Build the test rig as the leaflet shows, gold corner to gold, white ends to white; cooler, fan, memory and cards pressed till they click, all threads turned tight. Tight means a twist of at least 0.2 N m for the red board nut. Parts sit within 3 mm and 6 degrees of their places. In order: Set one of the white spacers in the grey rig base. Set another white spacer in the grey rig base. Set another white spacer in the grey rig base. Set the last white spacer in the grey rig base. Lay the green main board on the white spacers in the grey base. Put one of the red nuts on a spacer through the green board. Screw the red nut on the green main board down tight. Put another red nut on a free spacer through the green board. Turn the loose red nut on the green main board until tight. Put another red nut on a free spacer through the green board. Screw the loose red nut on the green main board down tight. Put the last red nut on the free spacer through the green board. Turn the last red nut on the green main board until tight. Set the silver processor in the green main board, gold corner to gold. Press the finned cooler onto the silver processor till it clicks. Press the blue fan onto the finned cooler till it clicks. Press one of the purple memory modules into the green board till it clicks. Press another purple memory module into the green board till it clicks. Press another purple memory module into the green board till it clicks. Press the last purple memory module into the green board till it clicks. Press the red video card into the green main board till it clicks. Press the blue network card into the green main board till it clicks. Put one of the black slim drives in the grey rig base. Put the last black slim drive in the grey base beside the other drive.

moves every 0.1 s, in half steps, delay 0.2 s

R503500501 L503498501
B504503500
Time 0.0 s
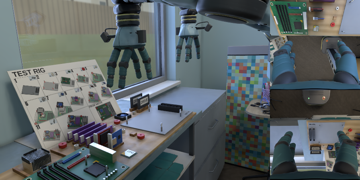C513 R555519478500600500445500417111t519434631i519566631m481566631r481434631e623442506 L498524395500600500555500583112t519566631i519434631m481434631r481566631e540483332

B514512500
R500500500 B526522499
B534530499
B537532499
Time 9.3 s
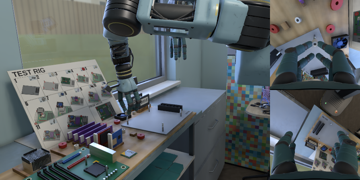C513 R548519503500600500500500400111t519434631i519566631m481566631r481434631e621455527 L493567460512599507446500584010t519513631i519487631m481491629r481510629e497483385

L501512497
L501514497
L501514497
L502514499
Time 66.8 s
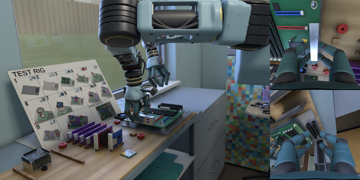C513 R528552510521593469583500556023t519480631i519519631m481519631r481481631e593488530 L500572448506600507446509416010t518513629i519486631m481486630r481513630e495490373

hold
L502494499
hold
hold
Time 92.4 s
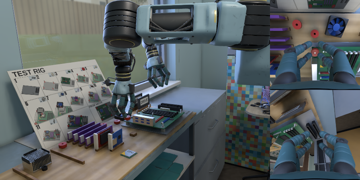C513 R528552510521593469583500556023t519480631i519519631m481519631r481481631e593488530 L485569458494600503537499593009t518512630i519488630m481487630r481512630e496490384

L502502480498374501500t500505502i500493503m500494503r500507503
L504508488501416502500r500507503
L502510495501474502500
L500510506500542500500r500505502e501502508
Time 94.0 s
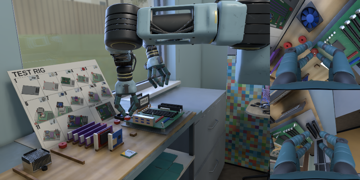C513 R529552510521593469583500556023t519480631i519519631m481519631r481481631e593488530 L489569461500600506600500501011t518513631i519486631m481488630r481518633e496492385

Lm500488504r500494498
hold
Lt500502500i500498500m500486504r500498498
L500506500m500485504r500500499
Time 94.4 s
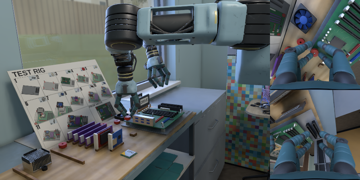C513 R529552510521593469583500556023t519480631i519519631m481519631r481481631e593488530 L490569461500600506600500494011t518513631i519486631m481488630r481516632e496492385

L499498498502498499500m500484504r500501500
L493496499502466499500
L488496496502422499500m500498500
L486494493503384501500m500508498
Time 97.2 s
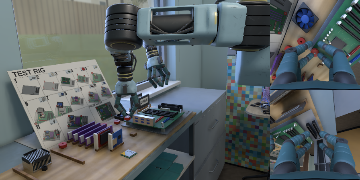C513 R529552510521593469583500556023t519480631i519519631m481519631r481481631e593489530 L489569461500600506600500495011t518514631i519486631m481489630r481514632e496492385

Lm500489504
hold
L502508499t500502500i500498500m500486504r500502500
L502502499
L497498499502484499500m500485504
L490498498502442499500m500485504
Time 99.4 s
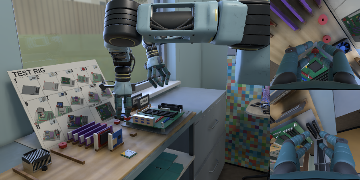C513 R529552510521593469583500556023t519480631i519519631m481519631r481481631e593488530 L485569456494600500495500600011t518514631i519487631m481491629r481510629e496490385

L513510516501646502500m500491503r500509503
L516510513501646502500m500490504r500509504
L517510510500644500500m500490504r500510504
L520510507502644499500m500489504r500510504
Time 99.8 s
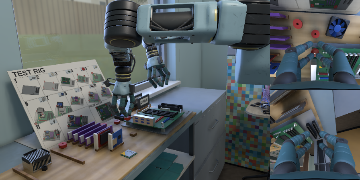C513 R529552510521593469583500556023t519480631i519519631m481519631r481481631e593488530 L486569460495600504568500573011t518514631i519487631m481490629r481510629e496491385

L519510503502628499500m500489504r500510504
L513510501503586501500m500488504r500510504
L507510501503546501500r500501500
L503510501m500487505r500495498
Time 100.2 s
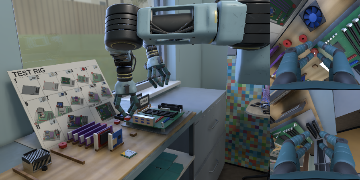C513 R529552510521593469583500556023t519480631i519519631m481519631r481481631e593488530 L489569461500600506600500506011t518514631i519487631m481489630r481518633e496492385

hold
Lm500486505
hold
Lt500502500i500498500m500483505r500501500
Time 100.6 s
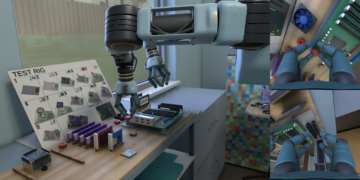C513 R529552510521593469583500556023t519480631i519519631m481519631r481481631e593488530 L490569461500600506600501494011t518514631i519487631m481489630r481515632e496493385

L500502500m500482505
L497498499503492497500r500501500
L490496498502452499500m500481504e500494500
L488496496502408499500m500499500e501488502
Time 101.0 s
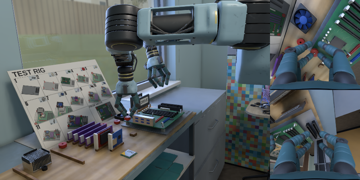C513 R529552510521593469583500556023t519480631i519519631m481519631r481481631e593488530 L490569461500600506600501494014t518515631i519485631m481484632r481515631e496493385

L486494493500378500500m500509497
L487498490500364500500m500512497
L486498486500360500500
L487500484501358502500m500505498r500498499
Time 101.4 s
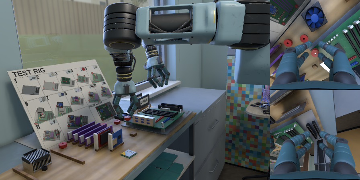C513 R528552510521593469583500556023t519480631i519519631m481519631r481481631e593488530 L487569460497600505586500552015t518516631i519485631m481480633r481516631e496491385

L490500480501358502500t500491497i500513495m500515494r500486494
L495500478501358502500t500498499i500503499m500505498r500496498e502488504
L502500478500356500500t500488495i500519492m500520492r500481492
L504500479500366500500t500503502i500495503m500496503r500505503
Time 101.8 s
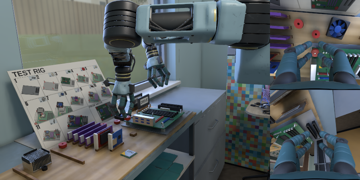C513 R528552510521593469583500556023t519480631i519519631m481519631r481481631e593488530 L485569458493600502522500598003t518511629i519491629m481491629r481508628e496490384

L503506486498406501500i500494503m500494503
L501510493498460501500m500493503
L500510504500530500500r500505502
L500512511500588500500m500494502r500506502
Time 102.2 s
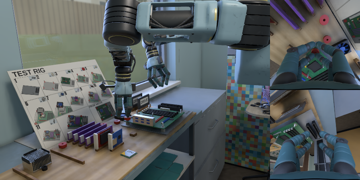C513 R528552510521593469583500556023t519480631i519519631m481519631r481481631e593488530 L485569455493600498465500594007t518512631i519489630m481491630r481509630e496489384

L501512517500624500500r500507502
L503510518500638500500m500493502
L508510518501644502500m500492503r500508503
L511510517501646502500m500491503r500509503e500508506
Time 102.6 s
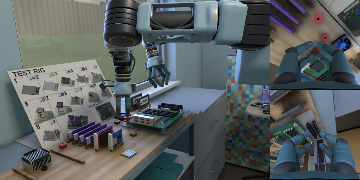C513 R529552510521593469583500556023t519480631i519519631m481519631r481481631e593488530 L485569457494600501510500600011t518514631i519487631m481491629r481510629e496490385

L514510514501646502500m500491504
L517510510501646502500m500490504r500510504
L520510507503644501500m500489504r500510504
L519510505503634501500
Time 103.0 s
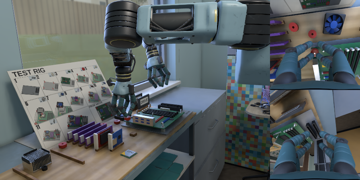C513 R529552510521593469583500556023t519480631i519519631m481519631r481481631e593488530 L487569460496600505579500561011t518514631i519487631m481490629r481511630e496491385

L514510503502596499500m500488504r500502501
L507510501502554499500r500496499
Lm500487504r500495498
Lm500487505
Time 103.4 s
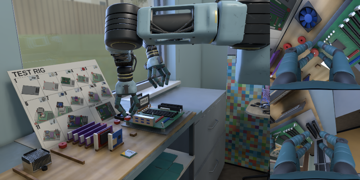C513 R529552510521593469583500556023t519480631i519519631m481519631r481481631e593488530 L490569461500600506600500499011t518514631i519487631m481489630r481519633e496492385

Lm500486505
hold
Lt500502500i500498500m500483505r500501500
L500504500
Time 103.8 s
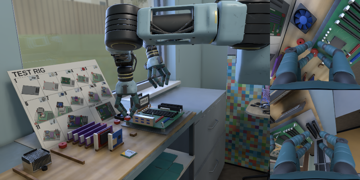C513 R529552510521593469583500556023t519480631i519519631m481519631r481481631e593488530 L490569461500600506600500494011t518514631i519486631m481489630r481514631e496492385

L499498498502496499500m500482505
L493498499502460499500m500481505
L488498496502416499500m500494501
L484494494502382499500m500507498e501488502
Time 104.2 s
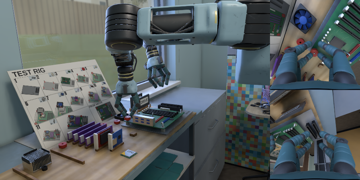C513 R528552510521593469583500556023t519480631i519519631m481519631r481481631e593488530 L490569461500600506600500496014t518515631i519485631m481477634r481515631e496492385

L485496489501364502500m500512497
L486498486501358502500m500510497
L487500484500356500500t500499500i500501500m500507498r500499500
L490500482500356500500t500495498i500508497m500510496r500492497
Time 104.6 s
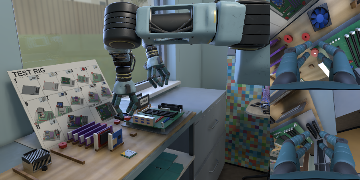C513 R529552510521593469583500556023t519480631i519519631m481519631r481481631e593488530 L487569460496600506582500557015t518515631i519485631m481480633r481515631e496490384

L493500479500356500500t500499499i500502499m500503499r500498499
L500498478498356501500t500499500i500501500m500501500r500499500e502492504
L503500477498362501500t500501501i500498501r500502501e502490504
L504504483498398501500
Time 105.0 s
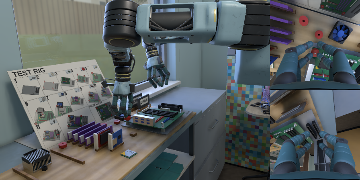C513 R528552510521593469583500556023t519480631i519519631m481519631r481481631e593488530 L485569457494600501514499599008t518513630i519488630m481488630r481512630e496489384

L503512492500446500500
L501512502500518500500
L498512510500578500500r500502501
L500510515498620501500r500503502
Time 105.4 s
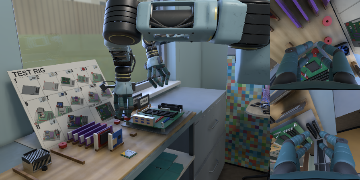C513 R529552510521593469583500556023t519480631i519519631m481519631r481481631e593488530 L485569455494600498462499593010t518514631i519487631m481487631r481511630e496489385

L503510518498638501500r500504502
L507510517501644502500
L511510517501646502500r500505503
L514510514501646502500e500508506
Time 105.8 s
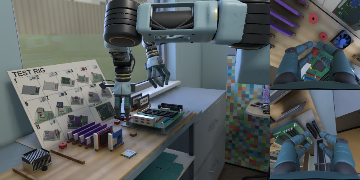C513 R529552510521593469583500556023t519480631i519519631m481519631r481481631e593488530 L485569458494600502524500597010t518514631i519487631m481486631r481511630e496490385

L518510512501648502500r500506503
L520510507500648500500
L521510504500642500500r500508504
L515510500500606500500
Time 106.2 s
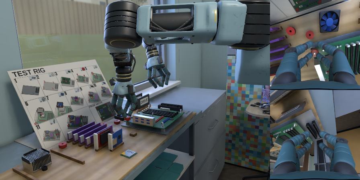C513 R529552510521593469583500556023t519480631i519519631m481519631r481481631e593488530 L487569461497600506588500548010t518514631i519487631m481486631r481511630e496491385

L510510498r500509504
L506510498503526501500r500510504
hold
Lr500511504
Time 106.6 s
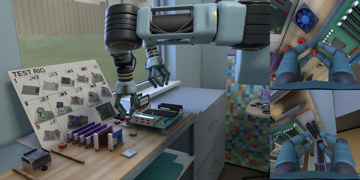C513 R529552510521593469583500556023t519480631i519519631m481519631r481481631e593488530 L490569461501600506600500496010t518514631i519487631m481486631r481511630e496492385

hold
L501508497t500502500i500498500m500498500r500514504
L501500497r500515504
L498496496500482500500i500498500r500516505
L492496497500438500500r500509502
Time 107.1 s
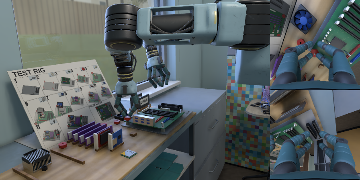C513 R529552510521593469583500556023t519480631i519519631m481519631r481481631e593488530 L490569461501600507600500494012t518514631i519486631m481486631r481511630e496492385

L487494495500396500500r500496499
L484496492501370502500r500492497e502486504
L485498489501360502500
L486500486501358502500r500495498
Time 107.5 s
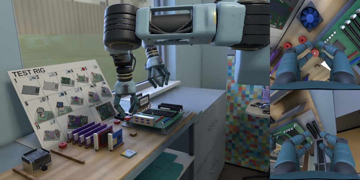C513 R528552510521593469583500556023t519480631i519519631m481519631r481481631e593488530 L488569461498600506595500530014t518515631i519485631m481485631r481522633e496491384

L489500483500356500500t500497499i500504499m500504499r500493498
L492500480500356500500t500489495i500516493m500517493r500482492
L497500477500356500500t500495498i500508497m500508497r500492497
L502500478500356500500t500487495i500519491m500519491r500481491e501494502
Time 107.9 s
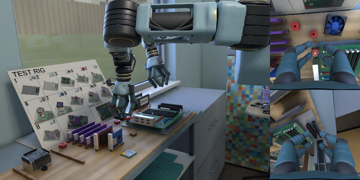C513 R528552510521593469583500556023t519480631i519519631m481519631r481481631e593488530 L485569459494600503544500590012t518514631i519486631m481486631r481514631e496490385

L503502481500376500500t500505503i500492504m500493503r500507504e501494508
L504508488498420501500
L503510497498482501500r500507503
L500510504500550500500r500506502
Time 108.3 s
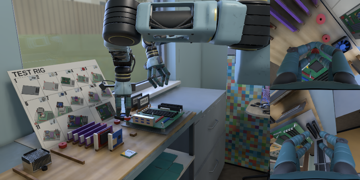C513 R528552510521593469583500556023t519480631i519519631m481519631r481481631e593488530 L485570455494600498469499595000t518509629i519493628m481493629r481508629e496488385

L499510513500600500500m500494502r500507502
L501510517500630500500m500493503r500508503
L503510518501642502500m500492503r500509503
L508510518501646502500m500491504r500509504
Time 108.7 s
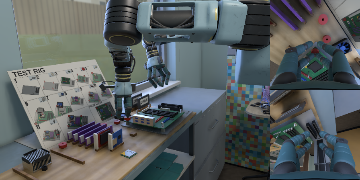C513 R529552510521593469583500556023t519480631i519519631m481519631r481481631e593488530 L485570457494600501504500600011t518513631i519486631m481491629r481509629e496489385

L511510517501648502500m500490504r500510504e500510506
L517510515501648502500m500489504r500511504e500508506
L519510509501648502500m500488504r500511504
L520510507503648501500m500488504r500512504
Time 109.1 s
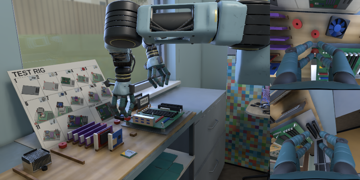C513 R529552510521593469583500556023t519480631i519519631m481519631r481481631e593488530 L487570460496600505576500565011t518513631i519486631m481490629r481510630e496491385

L519510503503626501500m500488504r500511504
L512510502502584499500m500487505r500499500
L504510500502542499500m500487505r500494498
Lm500486505
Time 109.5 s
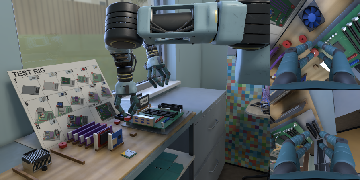C513 R529552510521593469583500556023t519480631i519519631m481519631r481481631e593488530 L489570461500600506600500504011t518513631i519486631m481489630r481521633e496492385

Lr500495498
Lm500485505
hold
L500508500t500502500i500498500m500482505r500501500
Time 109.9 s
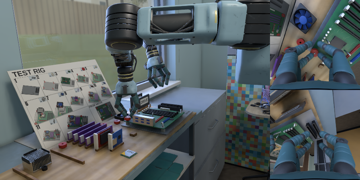C513 R529552510521593469583500556023t519480631i519519631m481519631r481481631e593488530 L490569461500600506600500494011t518513631i519486631m481489630r481515631e496492385

L500502500m500481505
L497496499502486499500t500502500m500480505
L490498498502442499500m500481505
L487496495502400499500m500501500
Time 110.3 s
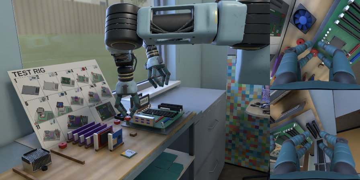C513 R529552510521593469583500556023t519480631i519519631m481519631r481481631e593488530 L490570461500600506600500495014t518515631i519485631m481477634r481515631e496492385

L485496491501372502500m500511497e501490502
L486496488501362502500m500513496e502486504
L486498486500358500500e502490504
L489500483500356500500t500498499i500504499m500508497r500497499e502490504
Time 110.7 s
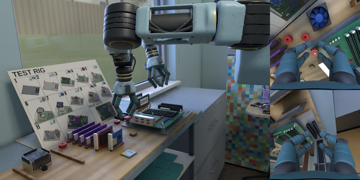C513 R528552510521593469583500556023t519480631i519519631m481519631r481481631e593488530 L487569460496600506583500555015t518515631i519484631m481480633r481515631e496490385

L490500480500356500500t500491496i500514494m500516494r500486494
L495500478500356500500t500497499i500505498m500504498r500496498
L502500478498356501500t500490496i500516493m500515494r500484493
L505502481498372501500t500504502i500494503m500494503r500506503
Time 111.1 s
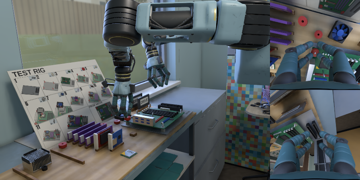C513 R528552510521593469583500556023t519480631i519519631m481519631r481481631e593488530 L485569457494600501517500599001t518510629i519493628m481492628r481507628e496489385

L504508488498414501500
L502510495500472500500
L500510504500544500500
L499510513500598500500m500495502r500506502e501506508
